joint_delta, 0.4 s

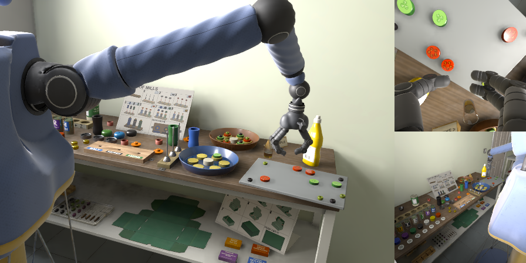R joints -5 114 -23 86 -63 26 -13, 502 -926 79, 0 1 -100, -20 98 1, 40, tips 0 -32 159, 15 30 160, -15 31 160. Torso joints 549. Base. Camera -792 -680 577, 94 10 -32, 12 -99 5

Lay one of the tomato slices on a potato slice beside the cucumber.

R457489501446523513424501t500500500i500500500m500500500 B500500500
